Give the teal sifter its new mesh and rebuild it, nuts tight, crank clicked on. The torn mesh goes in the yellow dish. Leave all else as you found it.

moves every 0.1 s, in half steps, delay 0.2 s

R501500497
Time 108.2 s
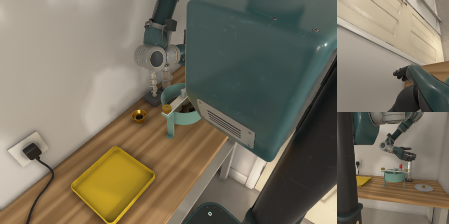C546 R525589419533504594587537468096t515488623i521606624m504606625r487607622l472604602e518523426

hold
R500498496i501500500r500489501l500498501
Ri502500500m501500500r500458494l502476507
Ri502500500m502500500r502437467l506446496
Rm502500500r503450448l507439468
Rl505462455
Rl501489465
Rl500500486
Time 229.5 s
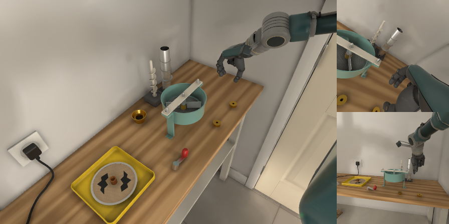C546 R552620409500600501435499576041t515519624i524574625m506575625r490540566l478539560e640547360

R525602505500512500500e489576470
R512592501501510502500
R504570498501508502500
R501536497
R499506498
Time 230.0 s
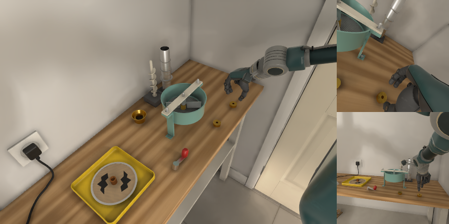C546 R560645412499600500443499582041t515519624i524574625m506575625r490540566l478539560e639560353

hold
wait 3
R500498500
hold
hold
hold
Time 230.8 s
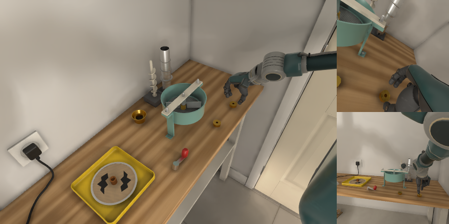C546 R560648412499600500444499583041t515519624i524574625m506575625r490540566l478539560e638564352

R503510496i500501500
R504524495t501505499i500499500m500498499r500500499
R503534496t500502500m500498500r499500500
R500536496t500507500i500493500m500493500r499500500
R498522496t500509501i500489501m500489501r500500501
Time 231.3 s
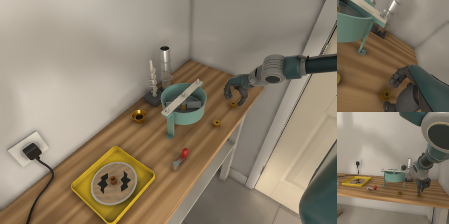C546 R561652412499600500444499583038t515521624i524574625m506574625r490540566l478539560e637566351

R499506498t500501500i500500501m500499500r501500500
Rt501507499i499497499m500497499r501500498l501500499
Rt501513496i499495498m500495497r500500497l501500497
Rt501517496i499491498m500491498r500500497
Rt501514496r500500497l501500497
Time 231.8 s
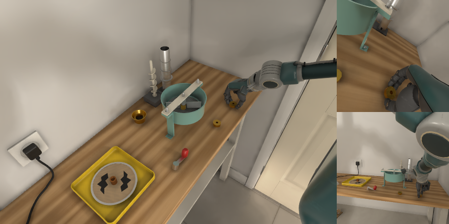C546 R561656412499600500445499583025t515528624i523568625m506567625r490540565l479539559e635569350

R500492496r500500497l501501497
R500480496500494500500m499492497r500500497
R499444498500472500500r500500497l500500498
R497412499500450500500r500500497l500500498
R496406500500446500500
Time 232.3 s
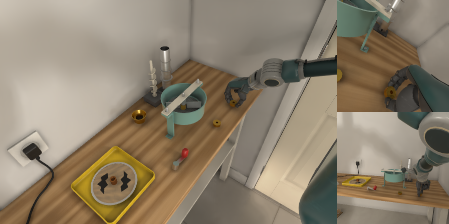C546 R561653412499600500441499580022t516529624i524566625m506566625r490540560l479540554e636568351

R496418497500452500500
R495424498502456499500r499501498l500501499
R485420497502454499500
R473418496499450498500
R457418495497444499500t500513496r500502499l500501499
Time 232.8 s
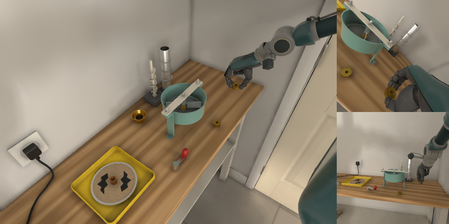C546 R559630413500600501411499545022t516529624i524566625m506566625r490540557l479540552e639539364

R431428493498436501500
R406444493498432501500
R391468494500430500500
R392488496500434500500
R415498492500448500500
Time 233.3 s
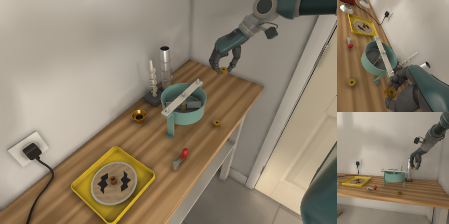C546 R542612412499600500401499488022t515529624i524566625m506566625r490542556l478541551e632546368

R443496491502464499500
R471496492502480499500
R487498496500492500500
R495498498500496500500
hold
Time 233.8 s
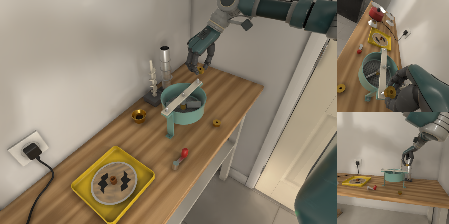C546 R524611411499600500412499453022t515529624i524566625m506566625r490542556l478541551e609560375

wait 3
R500498496
hold
R500500496
hold
hold
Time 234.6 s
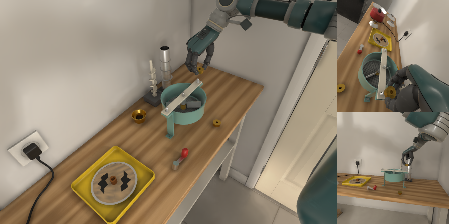C546 R524611411499600500412499452022t515529624i524566625m506566625r490542556l478541551e608560375

R501508493
R502516490
R500516491
R499512494
R498508496
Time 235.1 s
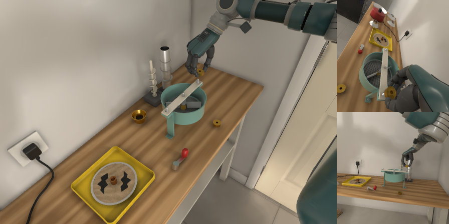C546 R524614410499600500412499452022t515529624i524566625m506566625r490542556l478541551e608561375

R497506499
R497506499
R496506497
R498506496e496496505
R500504496e497496504
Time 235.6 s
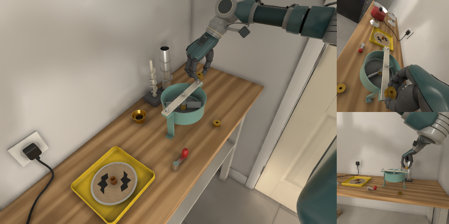C546 R523616410499600500412499452022t515529624i524566625m506566625r490542556l478541551e607562374

hold
hold
R501500497
hold
hold
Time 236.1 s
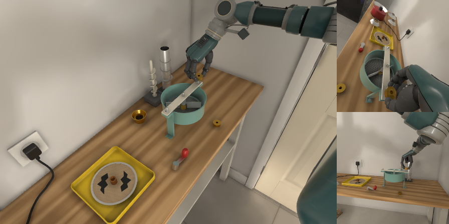C546 R523618410499600500412499452022t515529624i524566625m506566625r490542556l478541551e607562375

R501506497
R501512497
hold
R501510497
hold
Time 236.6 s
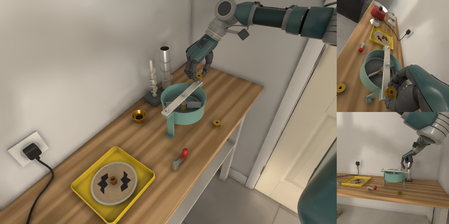C546 R523618410498600500412499452022t515529624i524566625m506565625r490542556l478541551e607562374

hold
R500504496
R500498496
R501488497
R501478497
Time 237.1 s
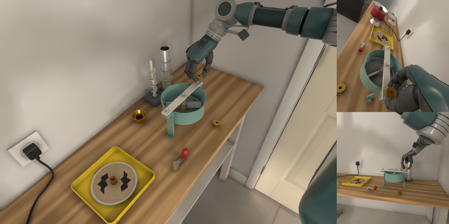C546 R523618410498600500412499452022t515529624i524565625m506565624r490542556l478541551e607562374

R500472496
R500474496
R500482496
R500490496
R498496496499500498500
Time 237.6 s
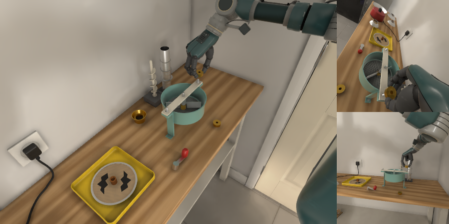C546 R523613410499600500412499452022t515529624i524566625m506566625r490542556l478541551e608560375

hold
R500498496
hold
R501498497
R503506496
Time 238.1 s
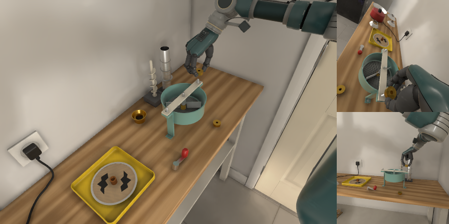C546 R523612410500600500412500452022t515529624i524566625m506566625r490542556l478541551e608560375

R504514495501500502500t499514496m501493497
R504514495
R504510498
R499506498
R496506497
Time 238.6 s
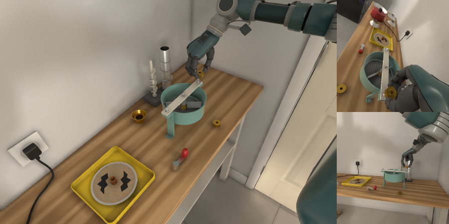C546 R524615410499600500412499452022t514529624i524566625m507566625r490542556l478541551e608561375

R496506497t502513497
R496506497
R498506496
R501504497
R501502497
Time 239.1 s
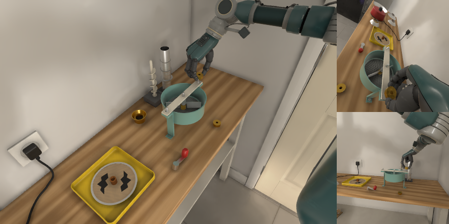C546 R523617410499600500412499452022t514529624i524566625m507566625r490542556l478541551e607562374

hold
hold
R501506497
R501512497
hold
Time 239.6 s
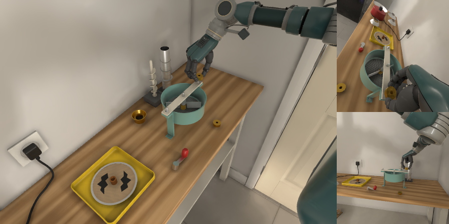C546 R523618410499600500412499452022t515529624i524565625m507566625r490542556l478541551e607562374

hold
R501506497t502514496m499494498
R500500496
R500490496
R500480496
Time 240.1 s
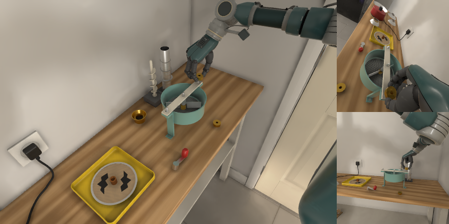C546 R523618410498600500412499452022t515529624i524565625m506566624r490542556l478541551e607563374

R501472497
R502472495
R500482496
R498490496
hold
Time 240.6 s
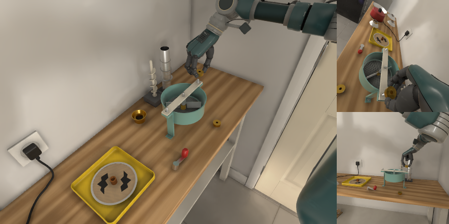C546 R523613410499600500412499452022t515529624i524566625m506566624r490542556l478541551e608561375

hold
hold
R504506495
R506514495
R504514495
R501510497
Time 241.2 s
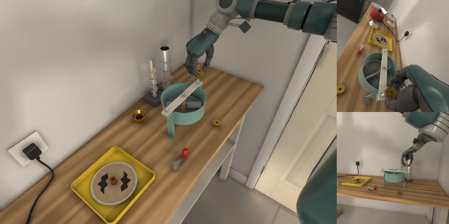C546 R523613410499600500412499452022t515529624i524566625m506566624r490542556l478541551e608561375

R499506498
R496506497
R496506497
R496506497502500499500
R499506498
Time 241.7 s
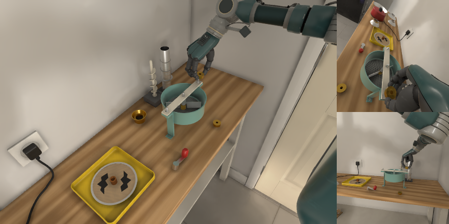C546 R524616410499600500412499452022t515529624i524566625m506566624r490542556l478541551e608562374

R501504497
hold
R500500496
hold
hold
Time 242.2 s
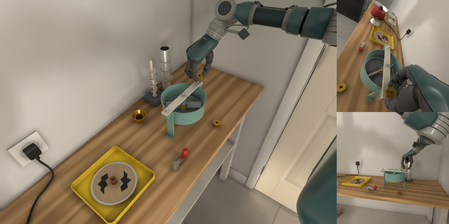C546 R523618410499600501412500452022t515529624i524566625m506566624r490542556l478541551e607562374

R500506496
R500512496
R501512497
Rt500514496m501495499
hold
